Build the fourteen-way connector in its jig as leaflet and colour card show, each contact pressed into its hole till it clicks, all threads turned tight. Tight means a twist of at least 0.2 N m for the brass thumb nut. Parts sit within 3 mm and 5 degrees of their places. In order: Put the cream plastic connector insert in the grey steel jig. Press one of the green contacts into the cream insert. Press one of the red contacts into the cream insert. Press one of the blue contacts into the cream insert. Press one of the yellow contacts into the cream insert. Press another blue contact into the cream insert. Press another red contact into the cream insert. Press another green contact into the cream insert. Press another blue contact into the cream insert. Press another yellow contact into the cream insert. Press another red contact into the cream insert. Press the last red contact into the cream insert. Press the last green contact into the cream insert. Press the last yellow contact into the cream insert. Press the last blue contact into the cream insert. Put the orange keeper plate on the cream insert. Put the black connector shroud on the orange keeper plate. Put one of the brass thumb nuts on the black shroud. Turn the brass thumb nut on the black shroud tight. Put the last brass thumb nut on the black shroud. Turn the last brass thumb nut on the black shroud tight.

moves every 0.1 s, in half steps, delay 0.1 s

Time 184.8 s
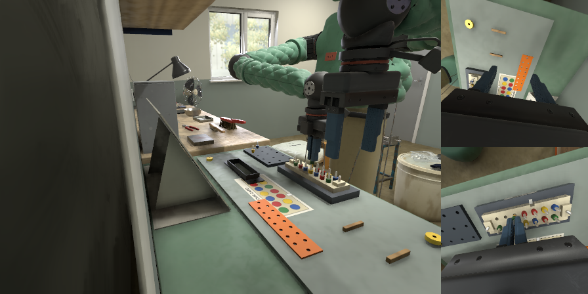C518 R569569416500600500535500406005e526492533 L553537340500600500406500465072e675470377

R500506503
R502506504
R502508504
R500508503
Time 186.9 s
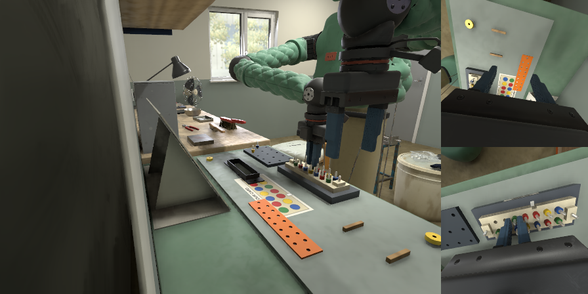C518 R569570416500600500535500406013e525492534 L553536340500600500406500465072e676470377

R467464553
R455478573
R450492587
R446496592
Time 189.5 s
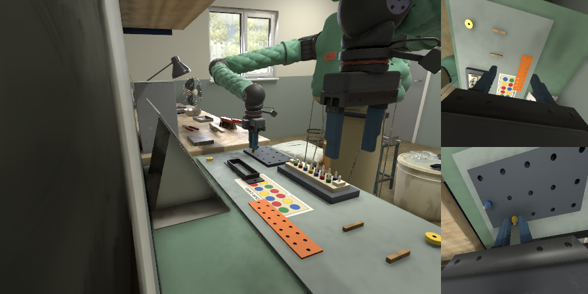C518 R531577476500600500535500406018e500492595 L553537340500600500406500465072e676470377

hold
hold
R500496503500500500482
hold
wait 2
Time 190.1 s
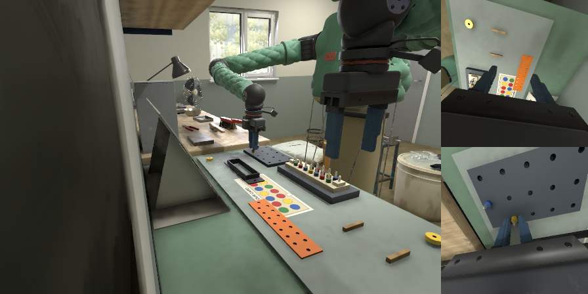C518 R531577476500600500535500406007e500492595 L553537340500600500406500465072e676470377

hold
hold
R500488503
R500472503
R503448500
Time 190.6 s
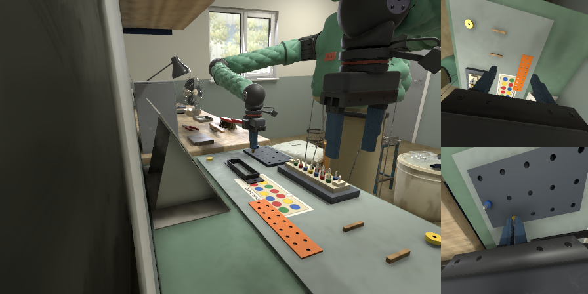C518 R531576476500600500535500406005e500491595 L553537340500600500406500465072e676470377

R508426496
R520426475e500468466
R541452443e512486422
R555474417e522502395
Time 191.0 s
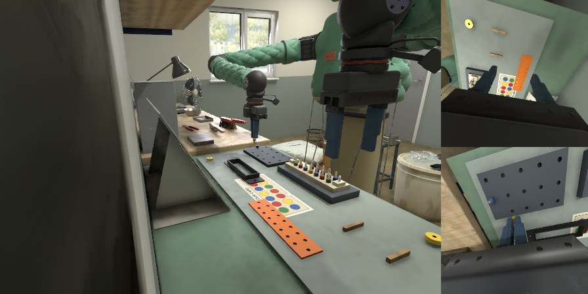C518 R534562471500600500535500406005e500484588 L553536340500600500406500465072e676470377

R563490410e529512388
R563494410e533512393
R562494411e538512392
R560492413
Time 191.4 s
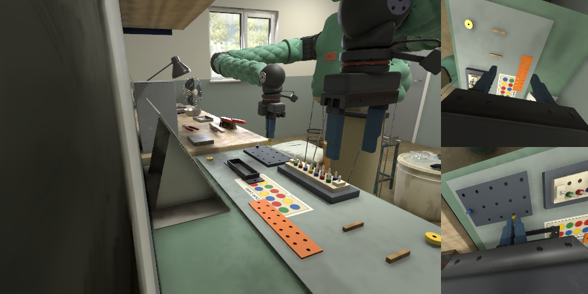C518 R547560451500600501535501406005e506485566 L553537340500600500406500465072e676470377

R562492411
R560494413
R559496414
R549506429
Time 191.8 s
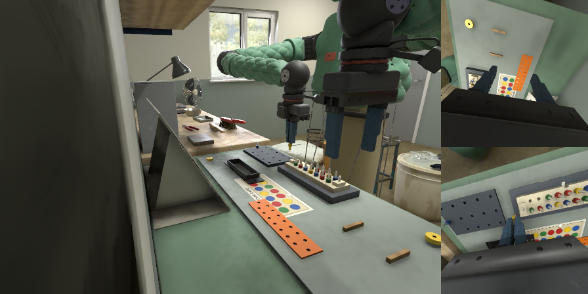C518 R559560433500600501535501406005e514486550 L553536340500600500406500465072e676470377

R535520451
R520532475
R507536493
R502528501
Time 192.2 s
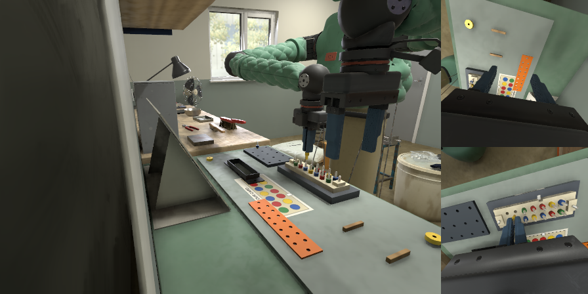C518 R567565421500600501535501406005e522490538 L553537340500600500406500465072e675470377

R502512504
hold
hold
hold
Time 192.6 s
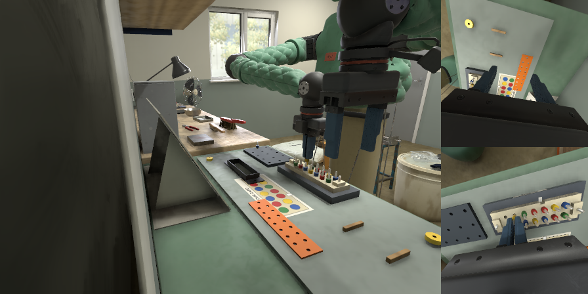C518 R567568421500600500535500406005e522491538 L553536340500600500406500465072e676470377

hold
R499496504
hold
hold
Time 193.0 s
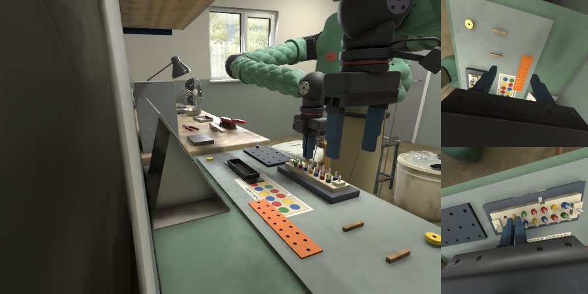C518 R567568421500600500535500406005e522491538 L553537340500600500406500465072e676470377

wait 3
R503498502
R503502502
R500506503
R500506503
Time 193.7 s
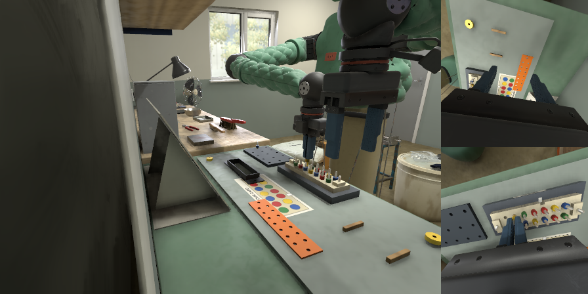C518 R568569421500600500535500406005e522492538 L553537340500600500406500465072e676470377

R500506503
R500506503
R500506503
R500506503
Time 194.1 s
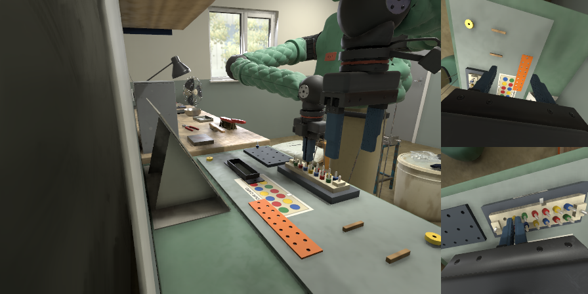C518 R567571421500600500535500406005e522493538 L553537340500600500406500465072e675470377

R500506503
R500506503
R502506504
R502510504
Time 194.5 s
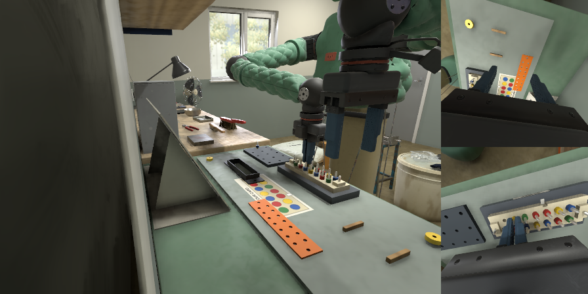C518 R567572421500600500535500406005e523493537 L553536340500600500406500465072e675470377

R500514503
R500516503
hold
hold
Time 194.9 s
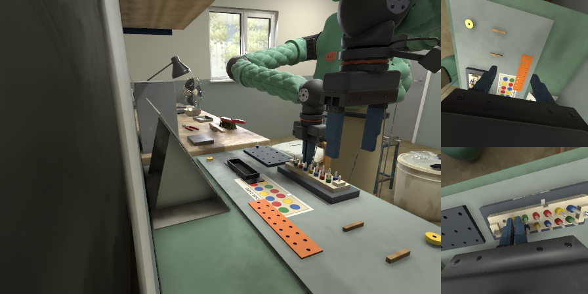C518 R567573421500600500535500406005e523494537 L553536340500600500406500465072e675470377

R500502503
R500496503500500500510
R500494503500500500508
hold
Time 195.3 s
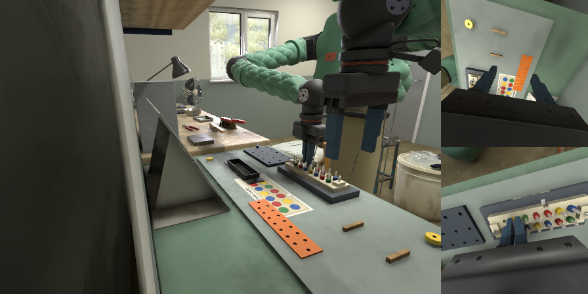C518 R567573421500600501535501406010e523494537 L553537340500600500406500465072e675470377

hold
R502492504
R502476504
R499460509497500500505
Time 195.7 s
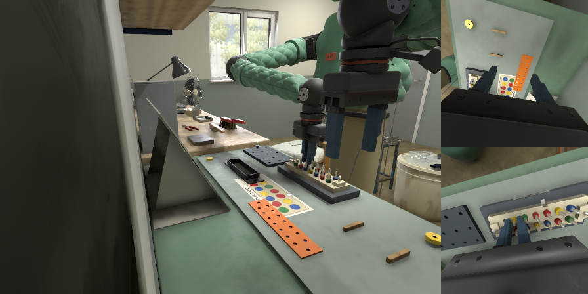C518 R568571421500600500535500406013e522493538 L553536340500600500406500465072e676470377

R487458535
R474466563500500500500
R465480586
R461492595
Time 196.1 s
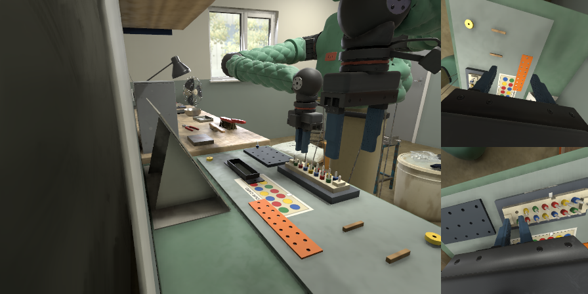C518 R563565432500600499535500406018e515489549 L553536340500600500406500465072e675470377

R457498600
R459498601
R460498600
R460498600
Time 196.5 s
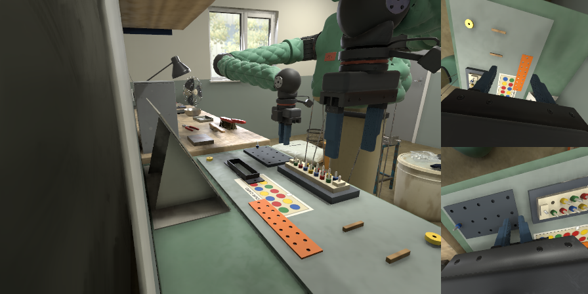C518 R553565454500600499535499406018e505487570 L553536340500600500406500465072e676470377

R460498600
R457498600
R457498600
R460498597
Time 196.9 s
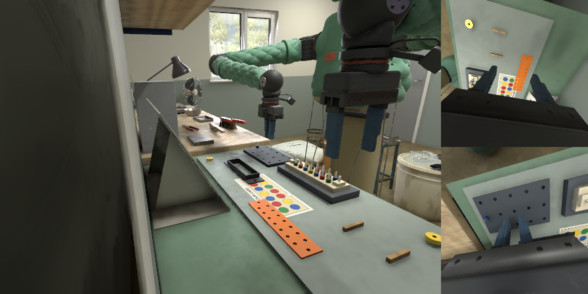C518 R544565476500600499535499406018e499486592 L553536340500600500406500465072e676470377

R469508581
R474520563
R485534538
R494542518
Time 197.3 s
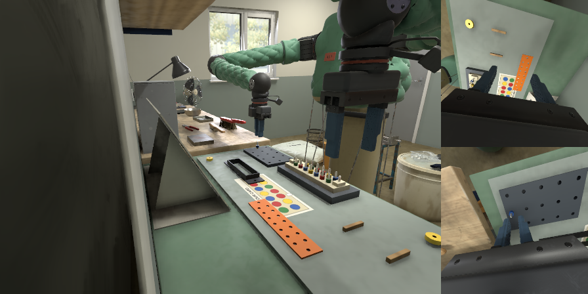C518 R538569489500600499535500406018e498488606 L553536340500600500406500465072e676470377

R501542506
R500536503
R500520503
hold
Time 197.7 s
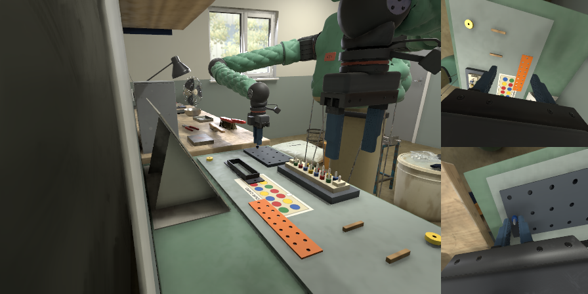C518 R538577490500600500535500406018e499492606 L553537340500600500406500465072e675470377

hold
hold
R500498503500500500482
hold
hold
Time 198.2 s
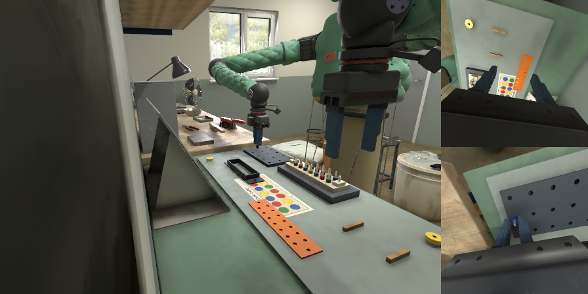C518 R538577490500600500535500406018e499492606 L553536340500600500406500465072e675470377

hold
R500494503
R500482503
R502464501e497480490
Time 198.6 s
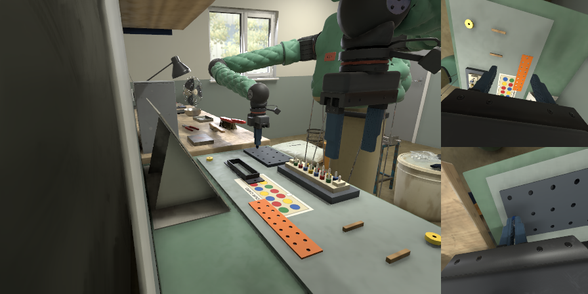C518 R538577490500600500535500406005e499492606 L553537340500600500406500465072e676470377

R503444500
R505430494
R517438466
R531454433
